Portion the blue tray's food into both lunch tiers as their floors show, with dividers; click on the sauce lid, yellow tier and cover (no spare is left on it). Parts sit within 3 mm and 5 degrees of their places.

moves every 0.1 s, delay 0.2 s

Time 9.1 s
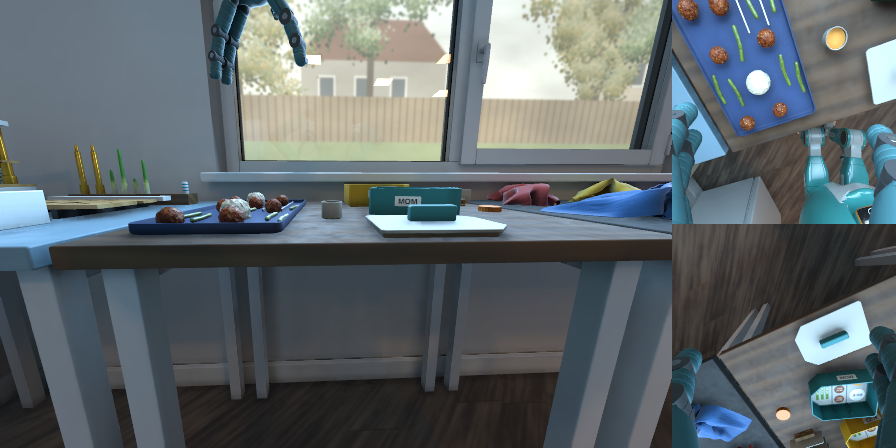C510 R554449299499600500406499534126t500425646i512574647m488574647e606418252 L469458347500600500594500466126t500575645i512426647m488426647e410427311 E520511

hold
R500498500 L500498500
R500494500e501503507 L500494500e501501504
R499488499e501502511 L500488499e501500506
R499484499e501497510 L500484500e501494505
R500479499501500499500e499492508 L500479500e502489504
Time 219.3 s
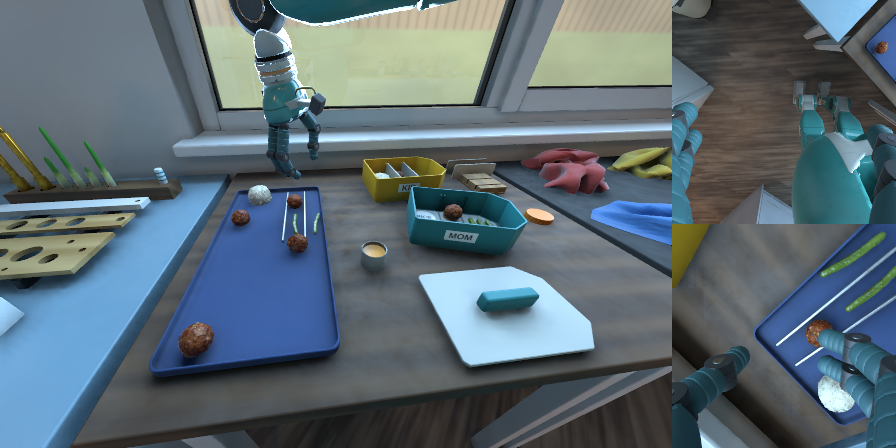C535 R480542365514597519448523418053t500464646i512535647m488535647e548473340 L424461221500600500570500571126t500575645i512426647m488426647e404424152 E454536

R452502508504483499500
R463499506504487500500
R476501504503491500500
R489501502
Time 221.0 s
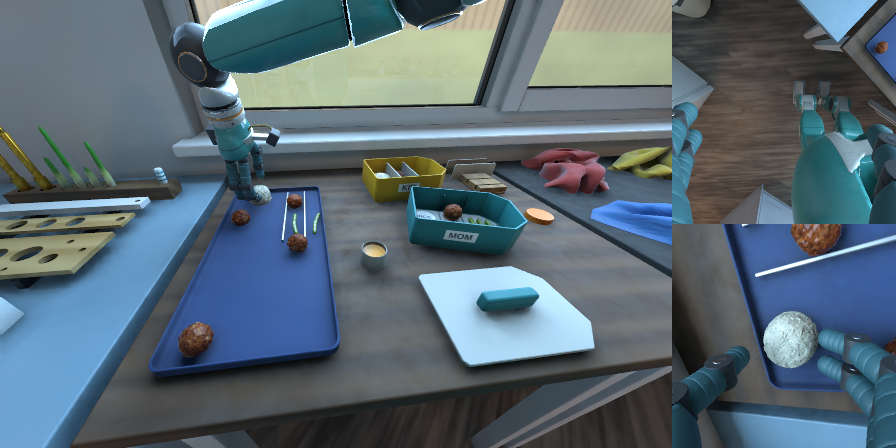C535 R456556366503595531493531405053t500464646i512535647m488535647e525481333 L424461221500600500570500571126t500575645i512426647m488426647e404424152 E454536

hold
hold
Rt500505500i500495500m500496500
Ri500494500m500495500
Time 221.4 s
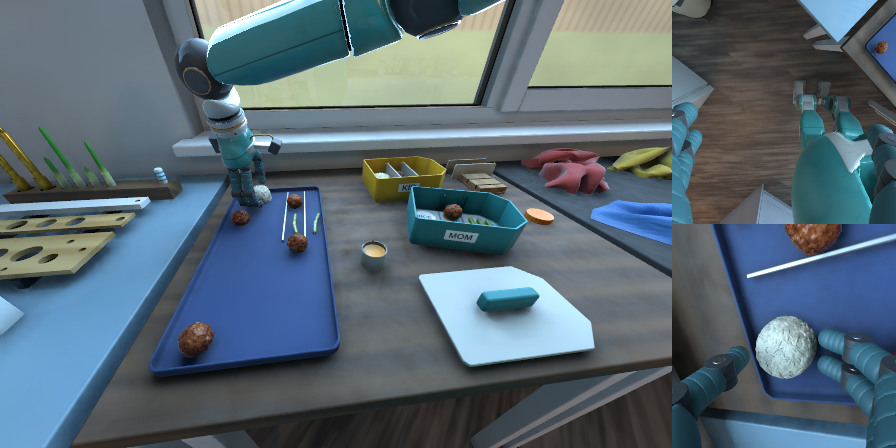C535 R456559367503595531493531405053t500464646i512535647m488535647e525482333 L424461221500600500570500571126t500575645i512426647m488426647e404424152 E454536

Rt500505500m500495500
Rt500506500i500494500m500494500
Rt500506500i500494500m500494500
Rt500506500i500494500m500494500
Rt500502499i500498499m500498499
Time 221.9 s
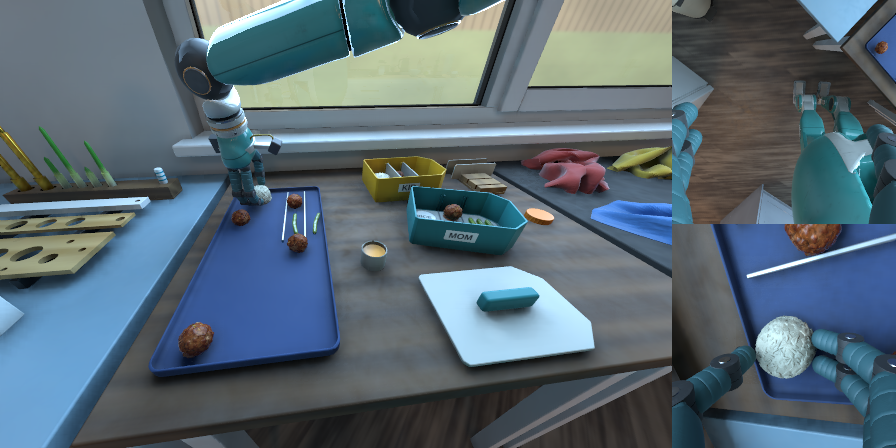C535 R456559367503595531493531405043t500470646i512529647m488530647e525482333 L424461221500600500570500571126t500575645i512426647m488426647e404424152 E454536

Rt500505498i500496498m500497498
Rt500508497i500494498m500495498
hold
Rt500506499i500496499m500496500
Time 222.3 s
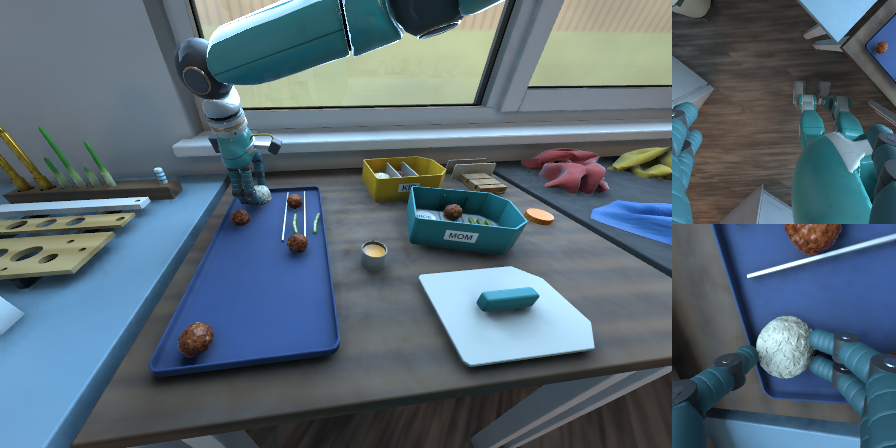C535 R456559367503595531493531405039t500471646i512527647m488527647e525482333 L424461221500600500570500571126t500575645i512426647m488426647e404424152 E454536

R500498500t500505499
R500496500
R500492500i500495499m500496499
R500488500t500504499m500496499
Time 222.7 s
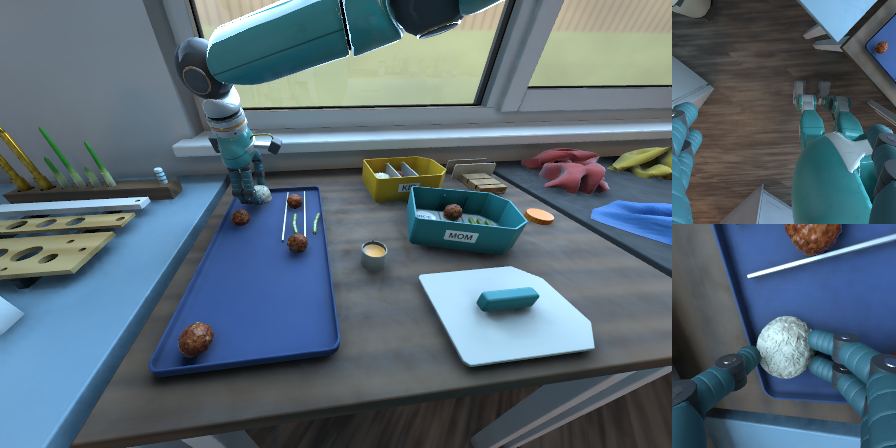C535 R456558367503595531493531405036t500473645i512526647m488527647e525482333 L424461221500600500570500571126t500575645i512426647m488426647e404424152 E454536

R500483500t500504499i500496499m500496499
R500482500t500504499i500496499m500496499
R500488500t500500502i500499501m500499501
R500496500t500501502i500498501m500498501
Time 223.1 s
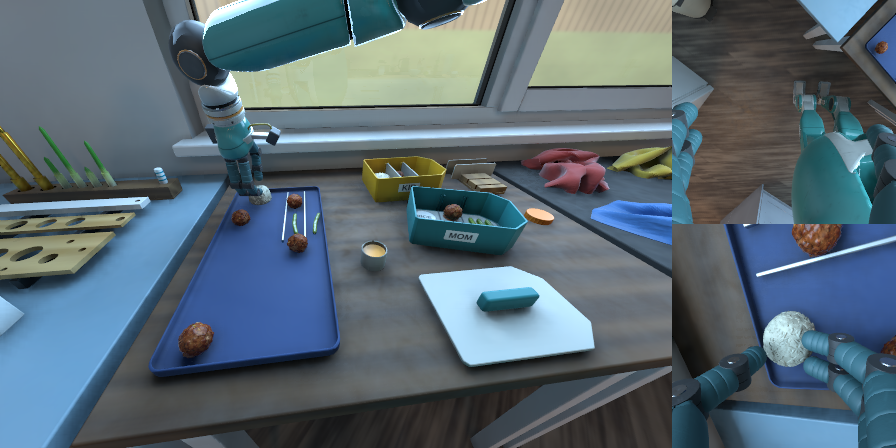C535 R456553366502595531493531405027t500478644i512521646m488523646e526480334 L424461221500600500570500571126t500575645i512426647m488426647e404424152 E454536

Rt500501501i500498501m500498501
Rt500504500i500496500m500496500
Rt500505500i500496500m500495500
Ri500496500
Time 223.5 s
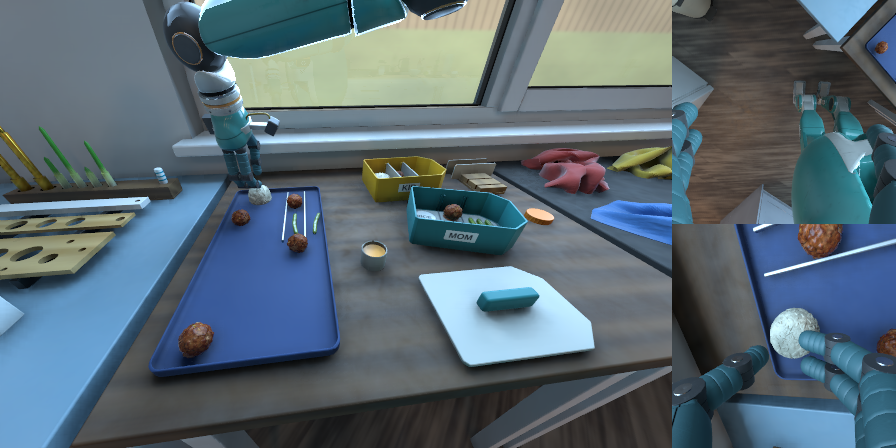C535 R456550367503595531493531405023t500480645i512519646m488520646e526478334 L424461221500600500570500571126t500575645i512426647m488426647e404424152 E454536

Rt500504500i500496500m500496500
Rt500504500i500496500m500495500
Rt500504500i500496500
Rt500504500i500496500m500495500
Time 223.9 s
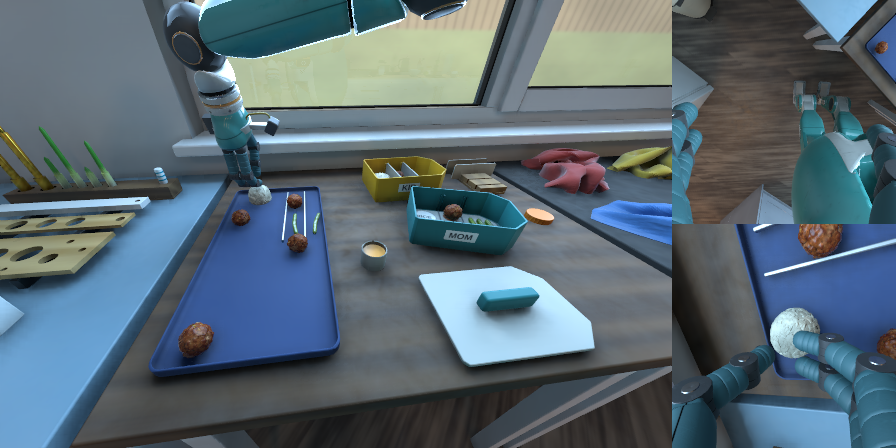C535 R456550367503595531493531405014t500485645i512515646m488516646e526478334 L424461221500600500570500571126t500575645i512426647m488426647e404424152 E454536

Rt500504500i500496500m500495500
Rt500495500i500504500m500504500
Rt500486500i500514500m500513500
Rt500484500i500516500m500516500
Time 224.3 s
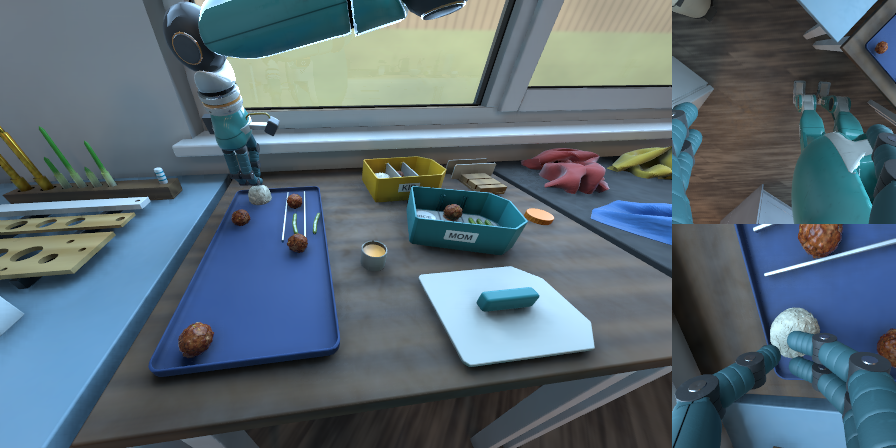C535 R456550367503595531493531405004t500489645i512510646m488510647e526478334 L424461221500600500570500571126t500575645i512426647m488426647e404424152 E454536

Rm500512500
hold
hold
hold
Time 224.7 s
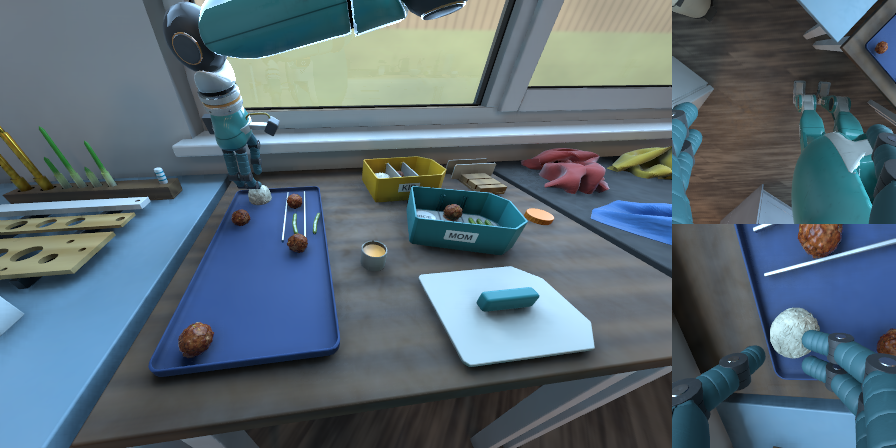C535 R456550367503595531493531405031t500475645i512524646m488523647e526478334 L424461221500600500570500571126t500575645i512426647m488426647e404424152 E454536

R500497500
R500493500t500496500i500504500m500504500
R496486501t500491500i500509500m500509500
R492481501
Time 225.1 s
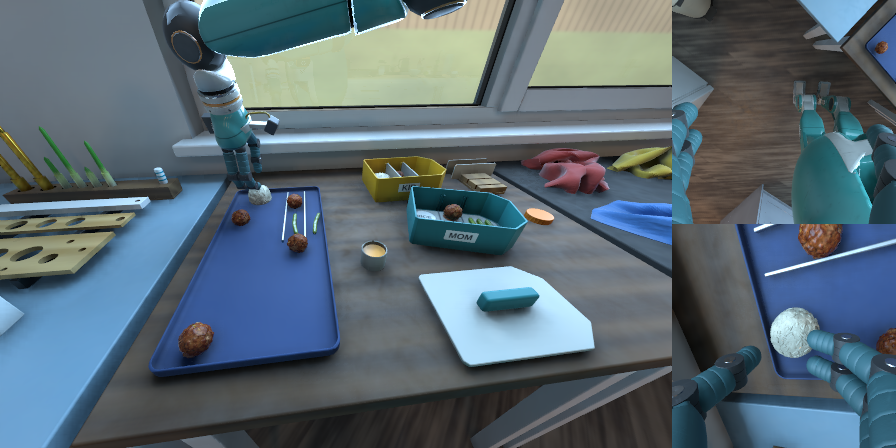C535 R456549367503595531493531405036t500473645i512526646m488526647e526478334 L424461221500600500570500571126t500575645i512426647m488426647e404424152 E454536

R494486500
R498495500
hold
hold
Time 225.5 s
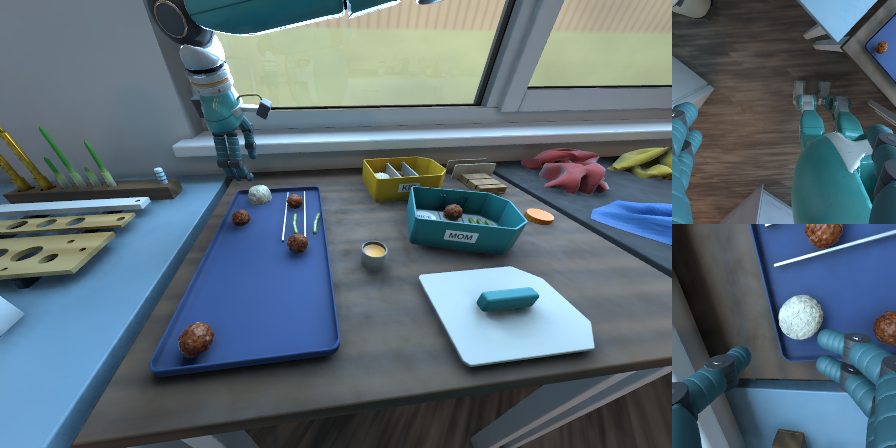C535 R454543367503595531493531405052t500465645i512534646m488534647e525475334 L424461221500600500570500571126t500575645i512426647m488426647e404424152 E454536

R503514501
R505527502
R505533502
R502529501
R501523500
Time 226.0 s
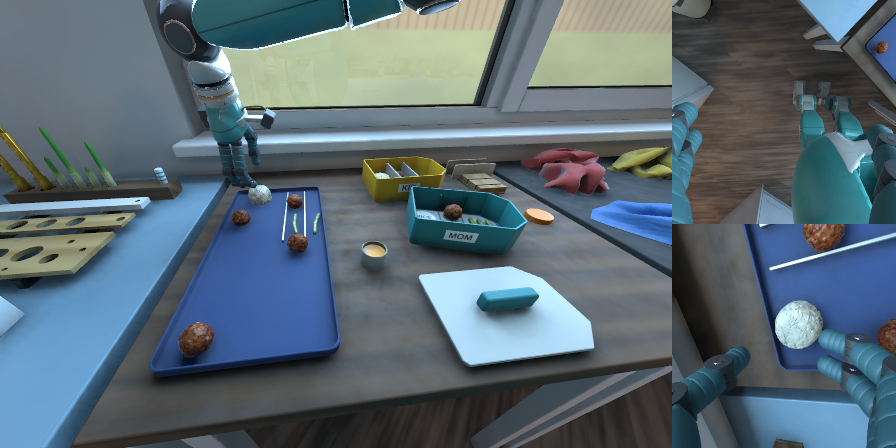C535 R455549367503595531493531405053t500465645i512535646m488534647e525478334 L424461221500600500570500571126t500575645i512426647m488426647e404424152 E454536

R501515500
R500506500
R500502500
hold
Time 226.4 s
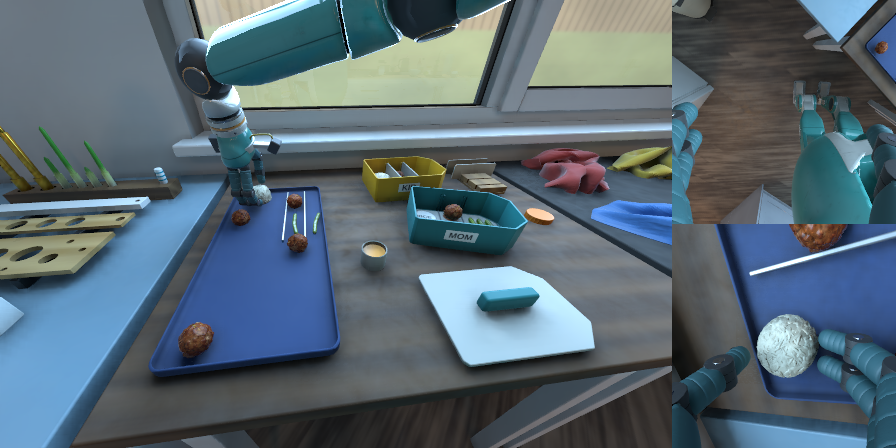C535 R456559367503595531493531405053t500465645i512535646m488534647e524483333 L424461221500600500570500571126t500575645i512426647m488426647e404424152 E454536

Rt500505500i500495500m500495500
hold
Rm500495500
Rt500505500i500495500m500495500
Rt500505500i500495500m500495500
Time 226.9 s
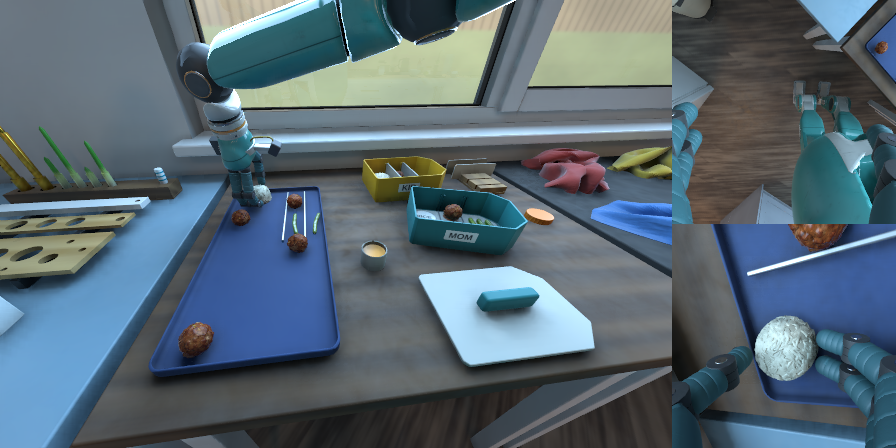C535 R456560367503595531493531405047t500468645i512532646m488532647e524484332 L424461221500600500570500571126t500575645i512426647m488426647e404424152 E454536

Rt500499500m500495500
Rt500502500i500499500m500498500
Rt500506498i500497499m500497499
Rt500509498i500497499m500497499
Rt500509498i500495499m500495499
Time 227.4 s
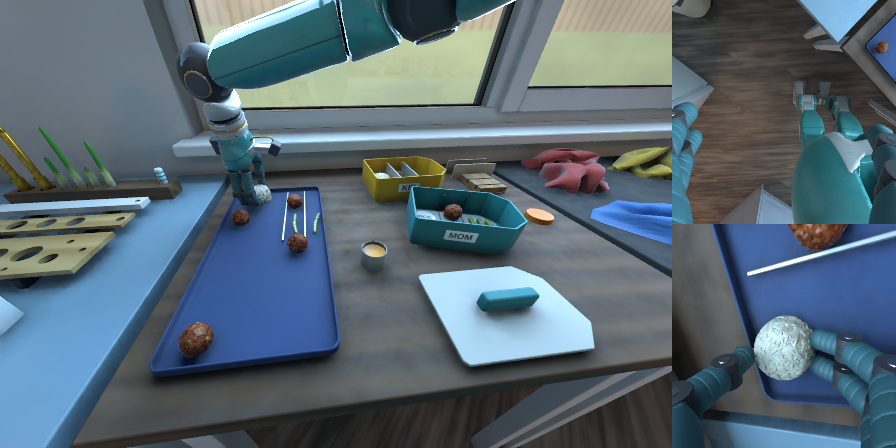C535 R456560367503595531493531405042t500469646i512528647m488527647e524484332 L424461221500600500570500571126t500575645i512426647m488426647e404424152 E454536

R500499500
R500497500m500494499
R500493500
R500489500i500494499
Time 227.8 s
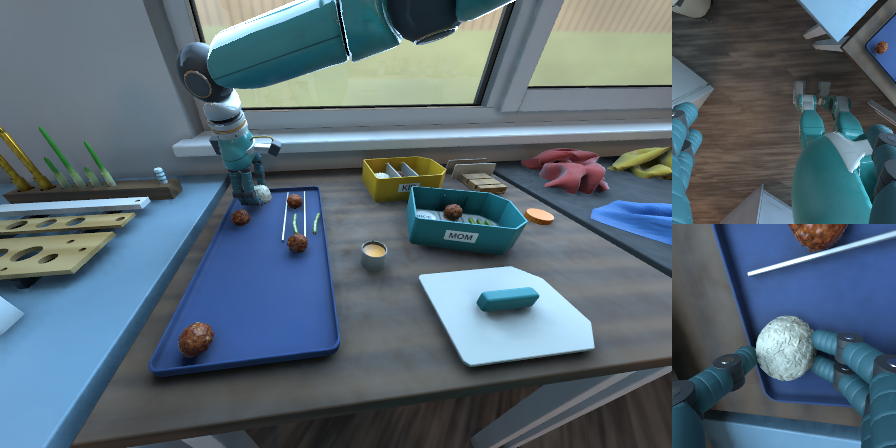C535 R456560367503595531493531405040t500472645i512528646m488528647e524484332 L424461221500600500570500571126t500575645i512426647m488426647e404424152 E454536

R500486500
R500482499
R500484499
R500492500
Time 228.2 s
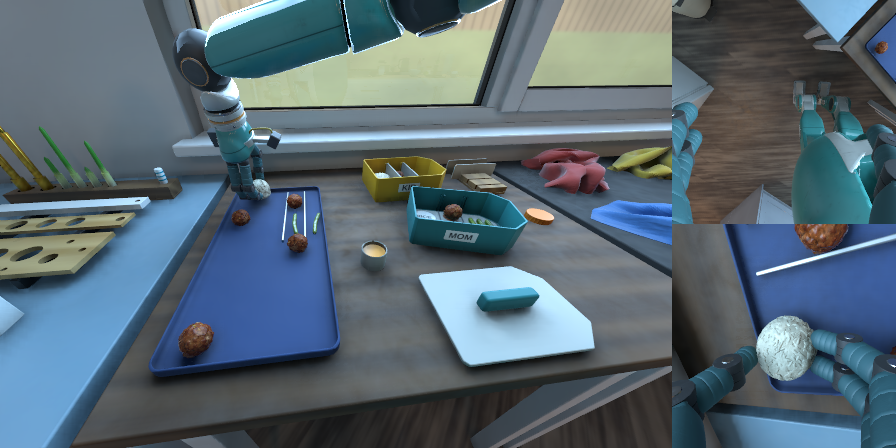C535 R456555367503595531493531405039t500472645i512528646m488528647e525482333 L424461221500600500570500571126t500575645i512426647m488426647e404424152 E454536

hold
hold
hold
R512492498500498500500
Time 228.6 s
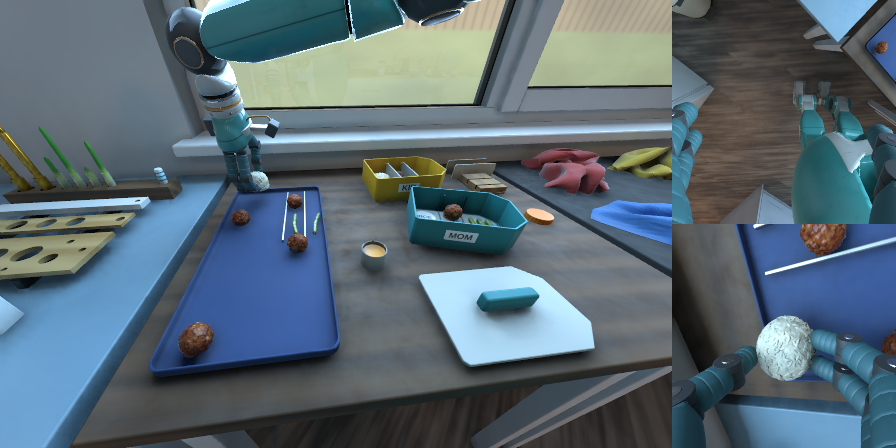C535 R456551367503595531493531405039t500472645i512528646m488528647e526480334 L424461221500600500570500571126t500575645i512426647m488426647e404424152 E454536

R527486495500495500500
R544487492500492500500e550483516
R556492488499490499500
R563493487499489499500
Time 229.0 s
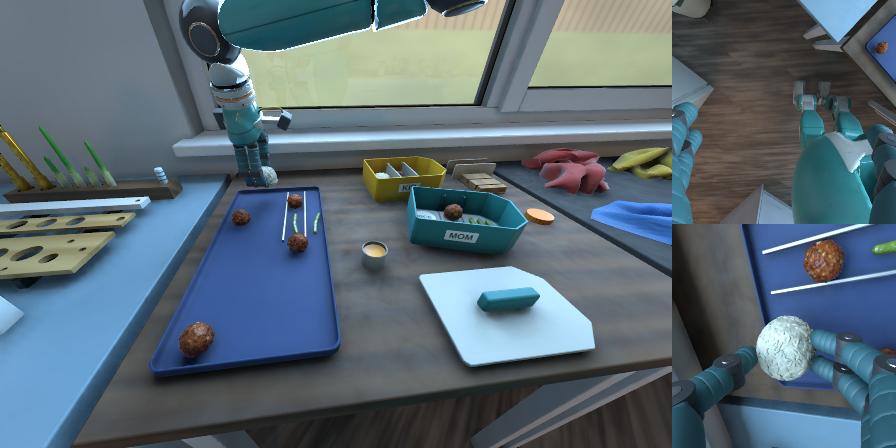C535 R464547366501595532498532405039t500472645i512528646m488528647e533477337 L424461221500600501570500571126t500575645i512426647m488426647e405424152 E454536

R563493487499488500500
R563493487498488500500
R563493487498489499500
R562494487499489500500
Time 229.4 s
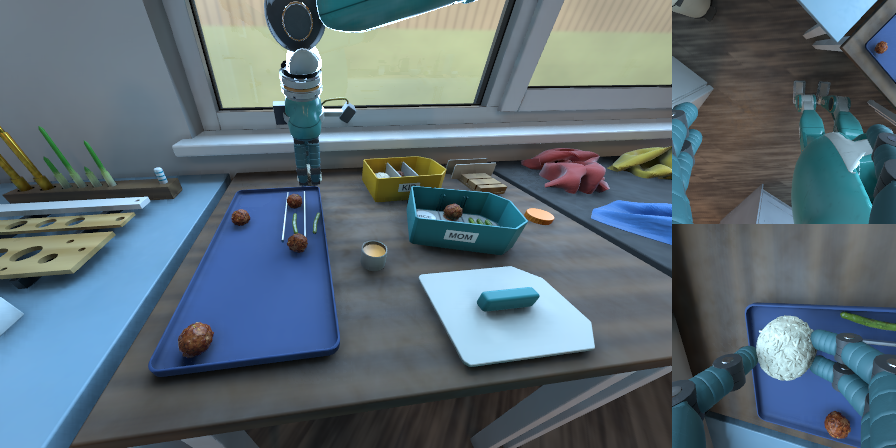C535 R490544361495595532514532406039t500472645i512528646m488528647e561470340 L424461221500600500570500571126t500575645i512426647m488426647e404424152 E454536

R562496487499488500500
R563498487499488500500
R563500488499489500500
R561501488499489500500
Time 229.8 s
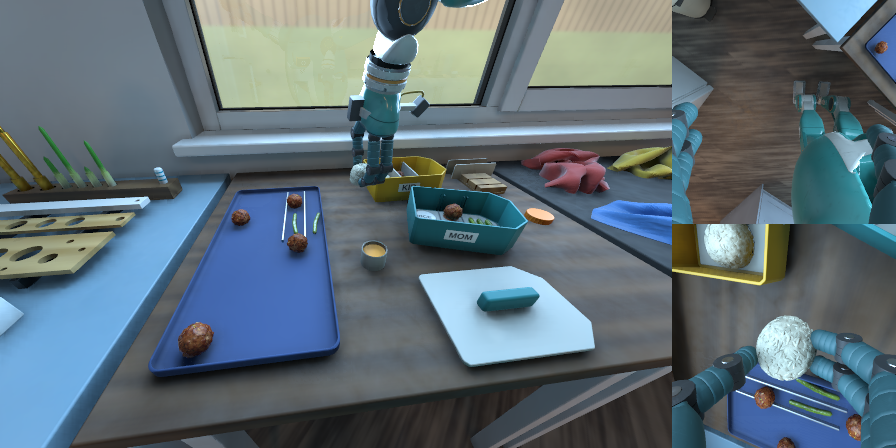C535 R517541355490595530531531410039t500472645i512528646m488528647e588458333 L424461221500600500570500571126t500575645i512426647m488426647e404424152 E454536

R557502489499490500500
R546505491500492500500
R532506494500494500500
R516504497
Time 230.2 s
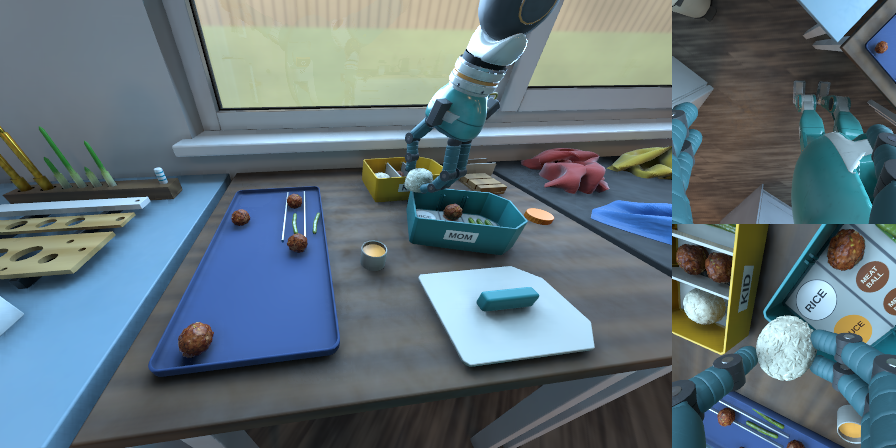C535 R542542350486595527545531416039t500472645i512528646m488528647e606442318 L424461221500600500570500571126t500575645i512426647m488426647e404424152 E454536

hold
R500500500500500499500
hold
hold
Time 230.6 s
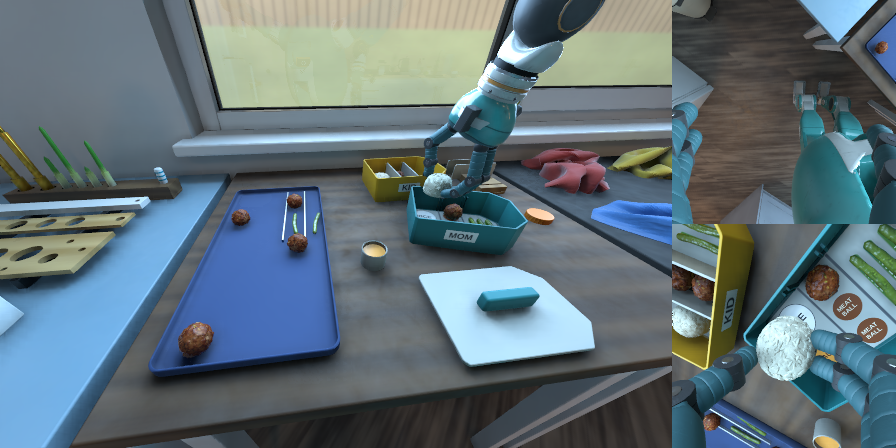C535 R548543348485595527549531418039t500472645i512528646m488528647e609437313 L424461221500600500570500571126t500575645i512426647m488426647e404424152 E454536

R499509501
R499518501501500501500
R499522500
R499521500
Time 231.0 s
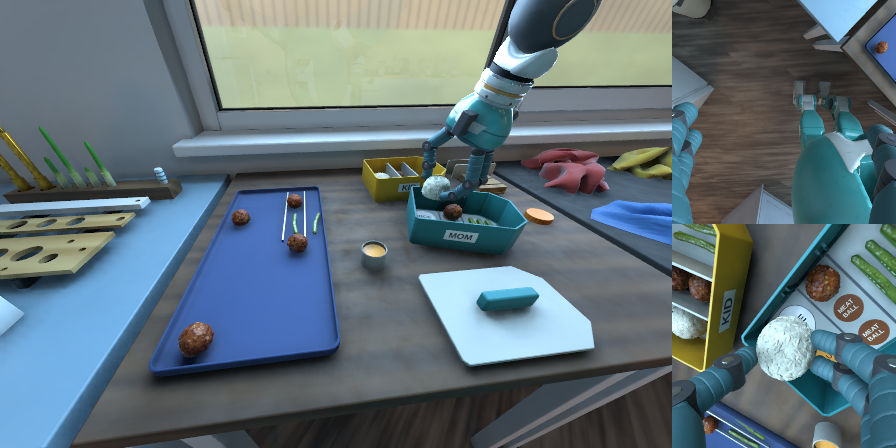C535 R548546349485595527549531418039t500472645i512528646m488528647e608438314 L424461221500600501570500571126t500575645i512426647m488426647e404424152 E454536

R500521500
R501520500
R500515499
R500510500t500505499i500496499m500495499
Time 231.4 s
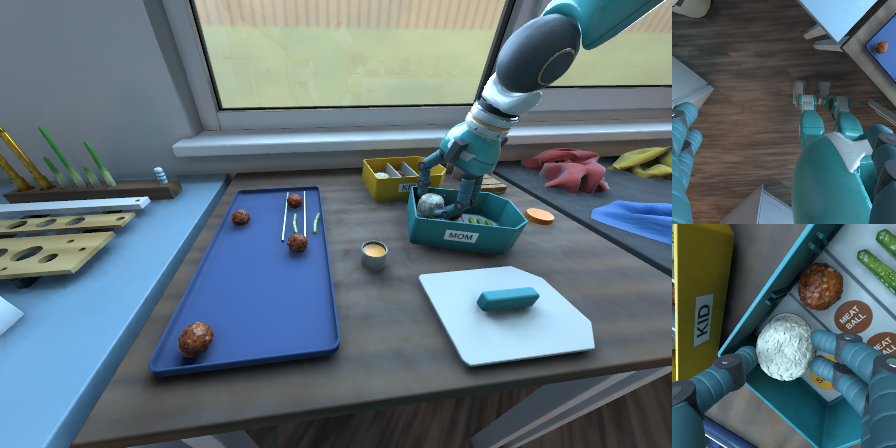C535 R548555349484595527549532419039t500472645i512528646m488528647e606444318 L424461221500600500570500571126t500575645i512426647m488426647e404424152 E454536

R500505500t500502500i500499500m500498500
Rt500499500i500501500m500501500
Rt500498500i500502500m500502500
hold
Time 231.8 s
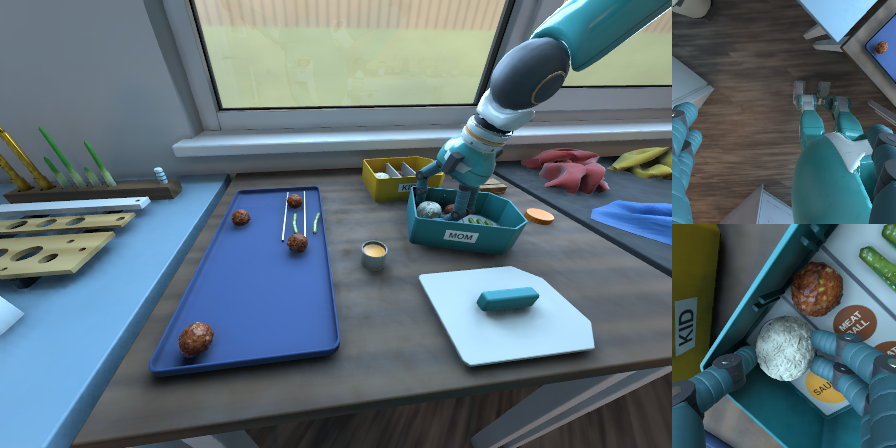C535 R548559349484595528549532419040t500471645i512528646m488528647e605447320 L424461221500600501570500571126t500575645i512426647m488426647e404424152 E454536

hold
Ri500501500m500501500
R500499499503499501500
R501497499506500503500t500498500i500502500m500502500
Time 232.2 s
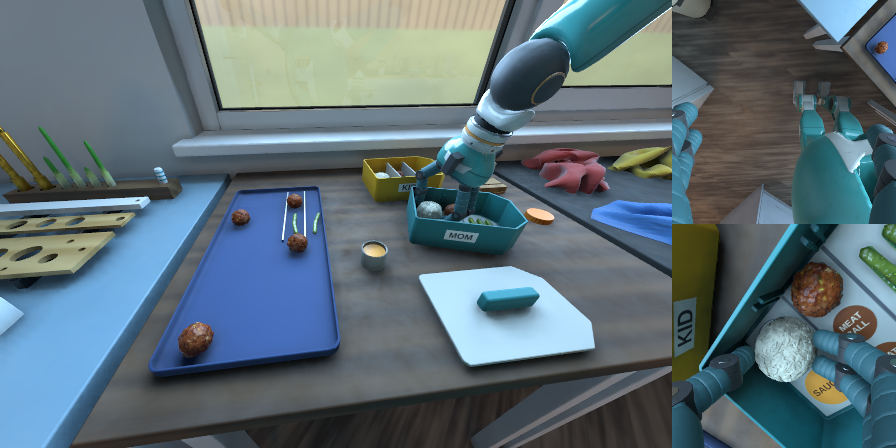C535 R548559349484595528549532419044t500469645i512530646m488530647e605448320 L424461221500600500570500571126t500575645i512426647m488426647e404424152 E454536

R502496499509500505500m500502500
R501495499511500507500t500498500i500502500m500503500
R499496500508500505500i500502500
R498498502504500503500t500498500i500502500m500502500
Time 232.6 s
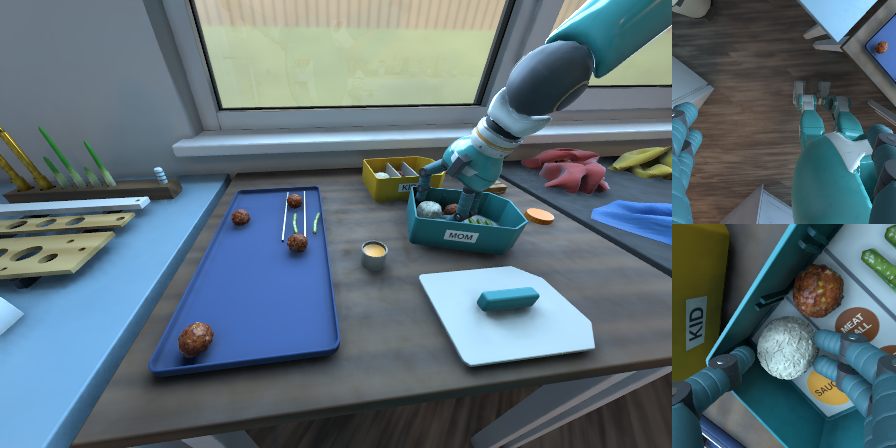C535 R548558349479591537547542423047t500468645i512531646m488531647e606446319 L424461221500600500570500571126t500575645i512426647m488426647e404424152 E454536

R498499504
R498499503501500500500t500499500i500499500m500500499
R498499502501500500500i500499500m500499500
R499500501501500501500m500499500
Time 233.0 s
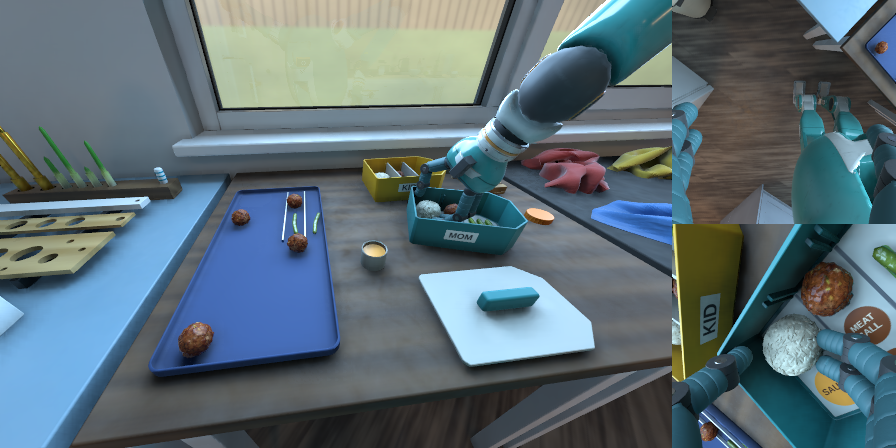C535 R547557349475587542545549425050t500466645i512533646m488533647e607446319 L424461221500600500570500571126t500575645i512426647m488426647e404424152 E454536

R500500501
hold
hold
R501498498499500499500t500499500i500501500m500501500
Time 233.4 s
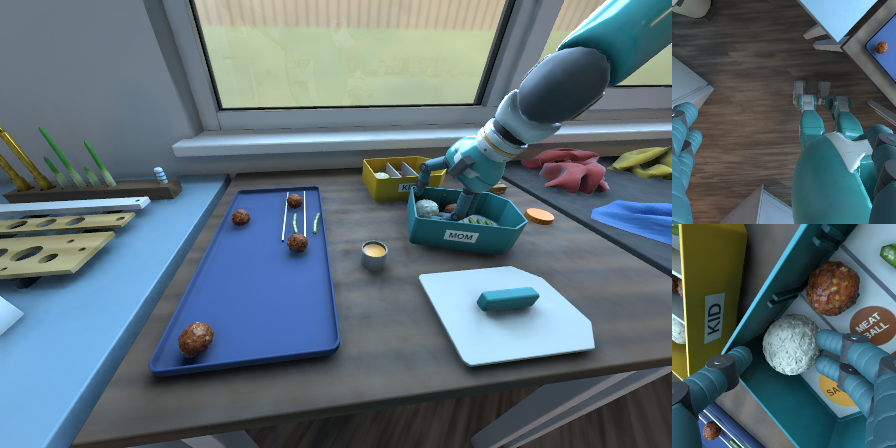C535 R547557350475587543545550426050t500466645i512532646m488533647e607446319 L424461221500600500570500571126t500575645i512426647m488426647e404424152 E454536

R502495497498500499500
R501491498
R500487499i500501500m500501500
R500479500
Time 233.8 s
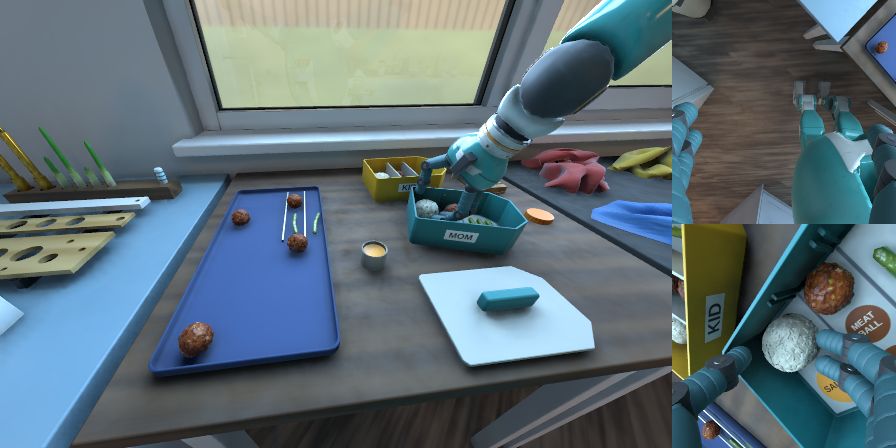C535 R548555349476588542545548425051t500465645i512533646m488533647e607445318 L424461221500600500570500571126t500575645i512426647m488426647e404424152 E454536

R500473500
R500477500
R500486500499500499500e505492491
R500491501495500496500
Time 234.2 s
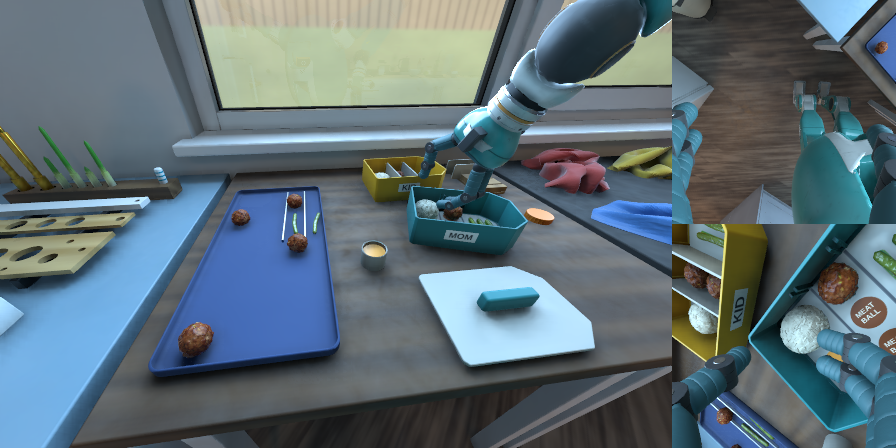C535 R547546349476588542545548425051t500465645i512533646m488534647e608438314 L424461221500600500570500571126t500575645i512426647m488426647e404424152 E454536

R500492502490500494500
R500493502487500493500
R499495502484500491500
R498497502480500488500
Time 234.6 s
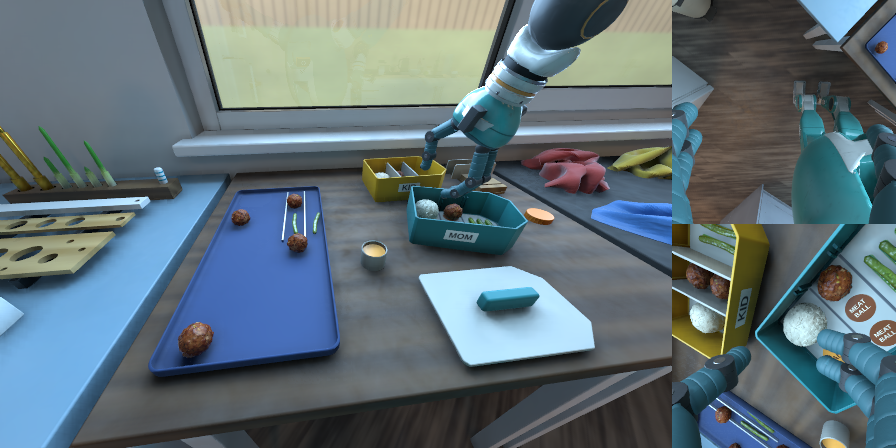C535 R548541349482593533548538421051t500465645i512534646m488534647e609435311 L424461221500600500570500571126t500575645i512426647m488426647e404424152 E454536

R497500500480499489500
R497501500483499492500
R499501500489500495500
hold
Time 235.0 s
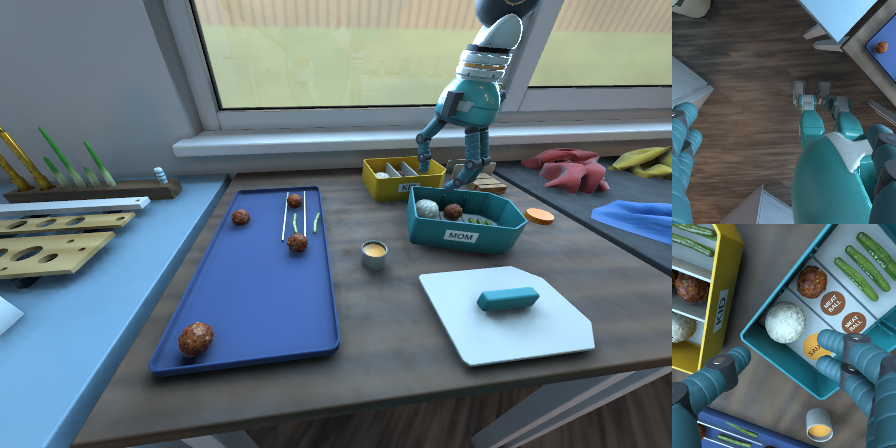C535 R547541349496600506552507415051t500465645i512534646m488534647e606441317 L424461221500600500570500571126t500575645i512426647m488426647e404424152 E454536

R500501499499500499500
hold
R500500500
B499502498
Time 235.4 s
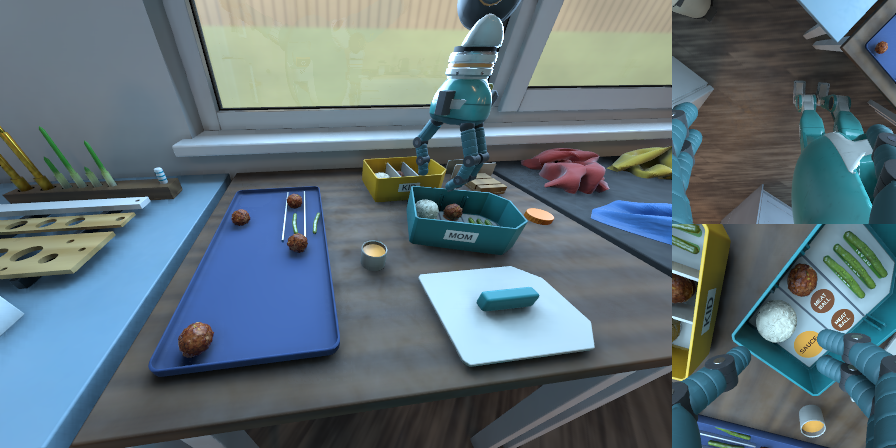C535 R547541349500600499552500414051t500465645i512534646m488534647e604444320 L424461221500600501570500571126t500575645i512426647m488426647e404424152 E454536

B495507493
B490514484
B485522476
B481528470
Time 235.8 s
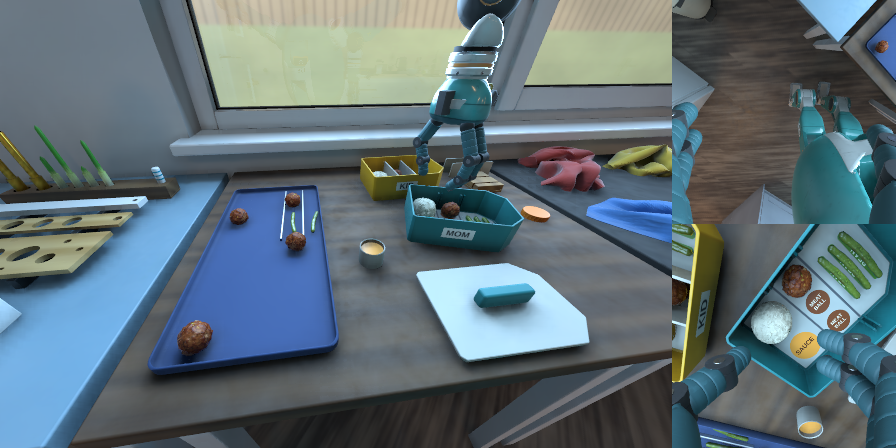C535 R548541348500600499551499414051t500465645i512534646m488534647e604444319 L424461221500600500571500571126t500575645i512426647m488426647e404424152 E454536

B478532467
B478532466
B480530468
B483525473
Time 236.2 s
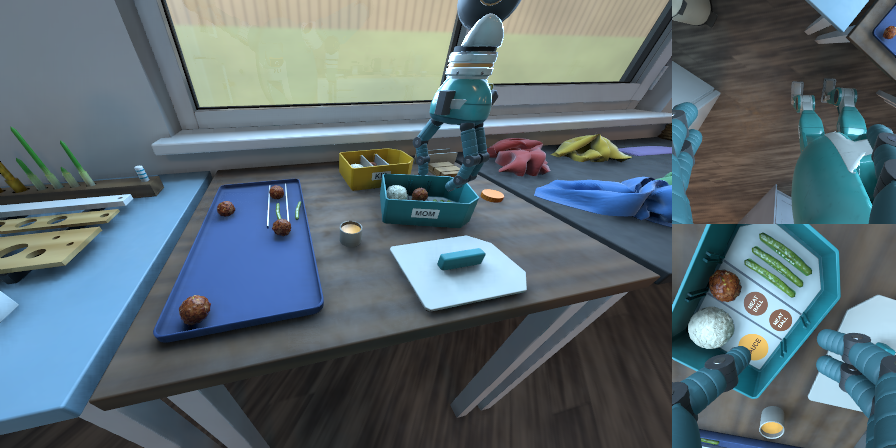C536 R549540344500600499551500414051t500465645i512534646m488534647e604443317 L424460216500600500570500571126t500575645i512426647m488426647e406423148 E454536

B487519479
R500501502 B493511488
hold
hold
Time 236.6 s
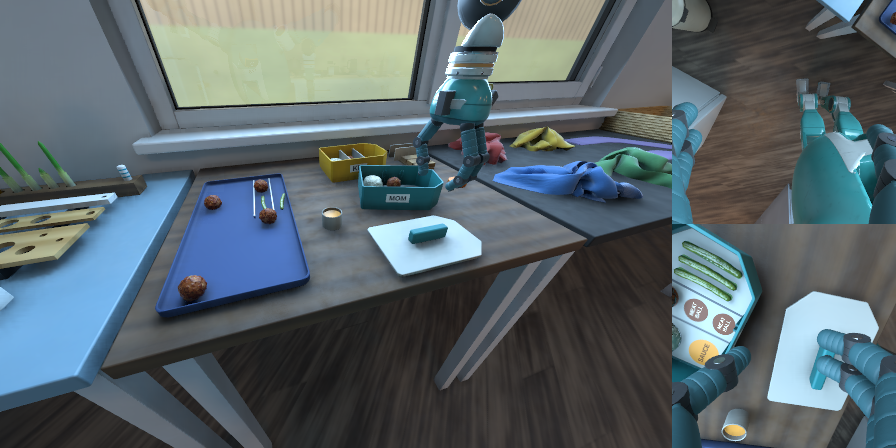C536 R549542346500600500552500415051t500465645i512534646m488534647e606445319 L426462218500600501570500572126t500575645i512426647m488426647e408425149 E454536

hold
hold
hold
hold
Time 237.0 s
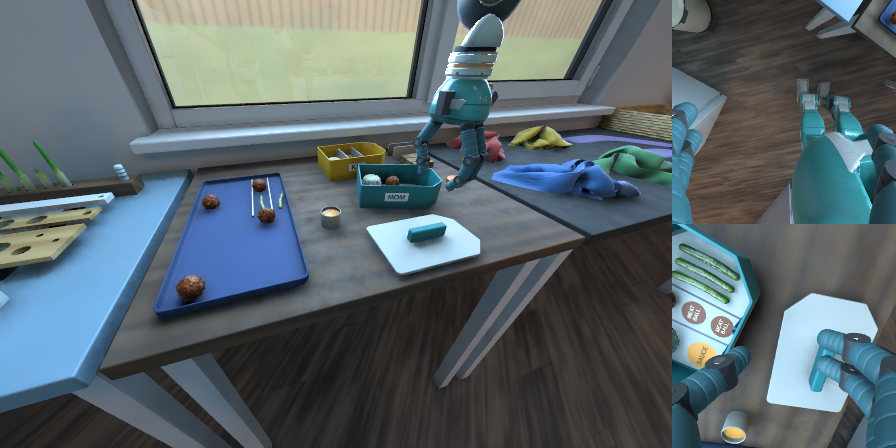C536 R549542347500600499552500415051t500465645i512534646m488534647e606445318 L426462218500600500569500572126t500575645i512426647m488426647e407425148 E454536

hold
R490501496500505500500t500502500i500498500m500497500
R479500490500511500500t500505500i500495500m500495500
R467500485500518499500
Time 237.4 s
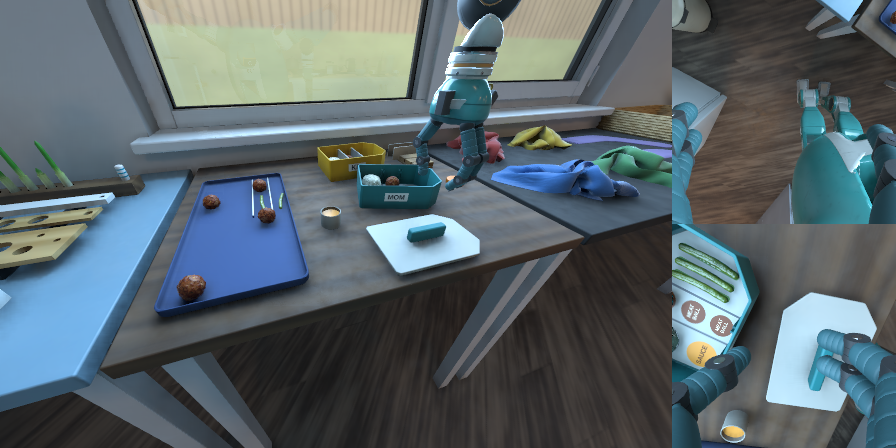C536 R548542347500600500551500414051t500465645i512534646m488534647e606445318 L426462218500600500569500572126t500575645i512426647m488426647e407425149 E454536

R457501481500523499500t500505500i500495500m500495500
R450502478500526500500i500498500m500498500
R448502477500528500500t500506499i500496499m500495499
R447502476500529500500t500501500i500499500m500499500
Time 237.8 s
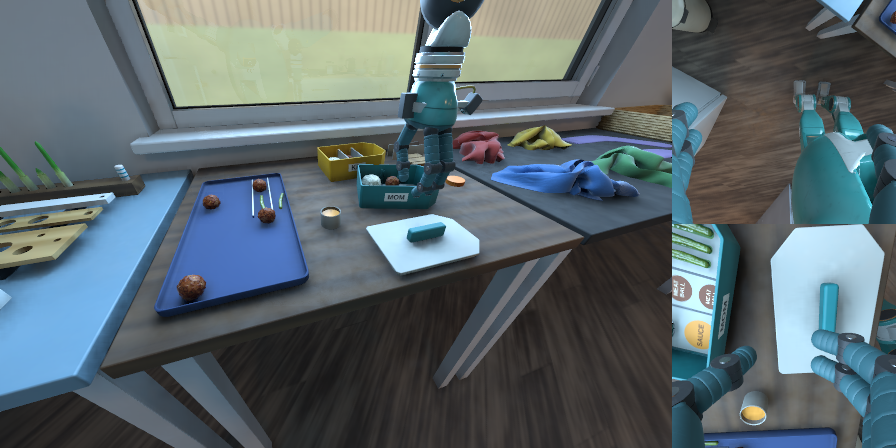C536 R532542340500600500525500403041t500470645i512529646m488528647e601452324 L426462218500600500569500572126t500575645i512426647m488426647e407425149 E454536

R448502475501529499500
R447501476501529499500e451526518
R446501476500529500500
R447502476500529500500
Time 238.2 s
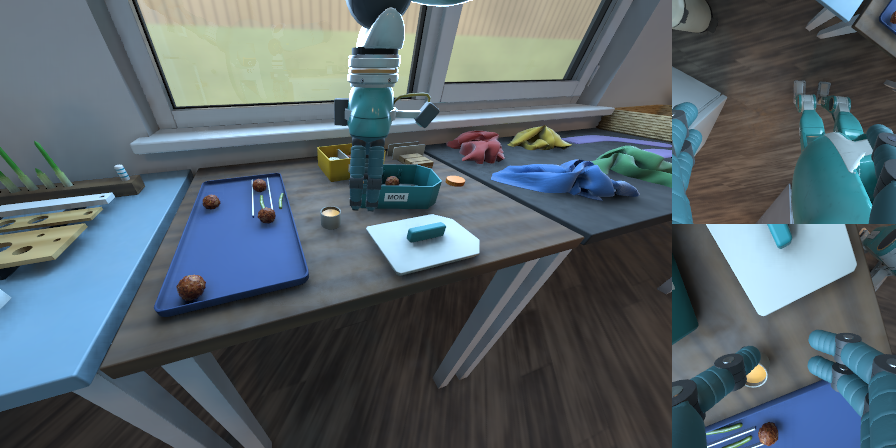C536 R509543329500600500483500402038t500472645i512527646m488527647e585466334 L426462218500600500569500572126t500575645i512426647m488426647e407425149 E454536

R448502476500529500500
R447501477501529500500
R447502476501529500500
R447502476501529501500
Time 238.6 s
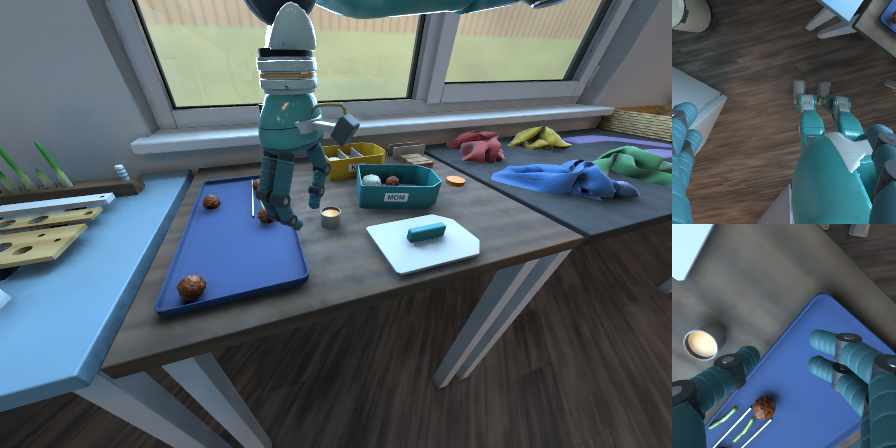C536 R486544318500600500443500418038t500472645i512527646m488527647e561476338 L426462218500600500569500572126t500575645i512426647m488426647e407425149 E454536

R448501476500529501500
R452501478500527501500e450507485
R457501481501523500500
R468501486501517501500
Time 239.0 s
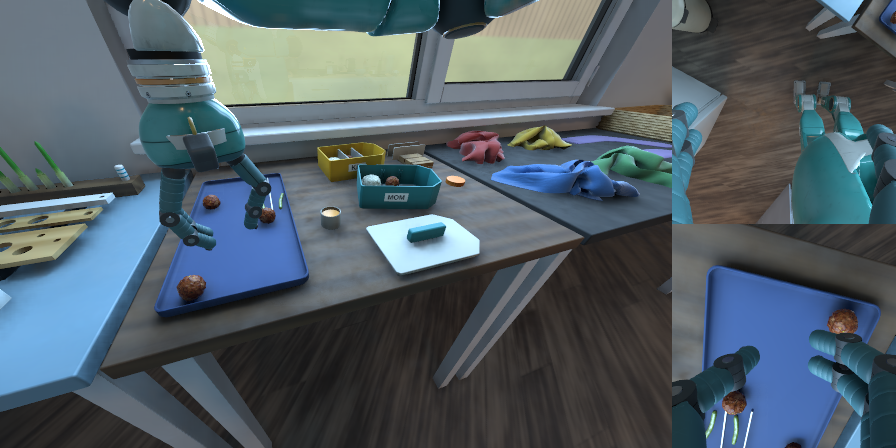C536 R463545308500600500414500450038t500472645i512527646m488527647e536483334 L426462218500600500569500572126t500575645i512426647m488426647e408425149 E454536

R479501490500512501500
R490500496
R497500499
hold
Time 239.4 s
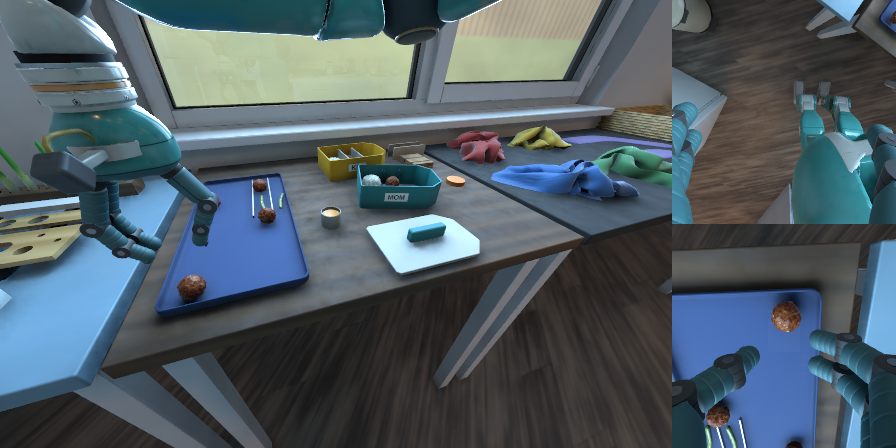C536 R451545302500600500404500471038t500472645i512527646m488527647e522485328 L426462218500600500569500572126t500575645i512426647m488426647e408425149 E454536

hold
R502513496500500500500
R504527493
R504533493
R501530497
